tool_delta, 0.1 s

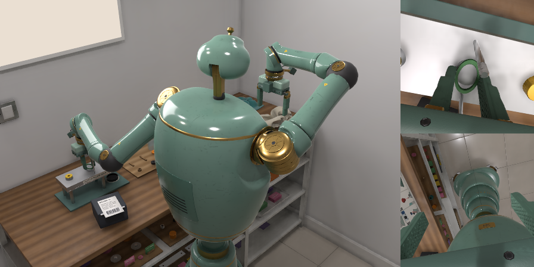R 257 668 1397, 0 100 0, 67 0 -74, 110. L -522 979 1502, 0 100 0, 74 0 67, 30. Base. Camera 1113, -1 48 87, 100 3 0

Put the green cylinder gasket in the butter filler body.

R500500500 L500500502500500500499 B500500500
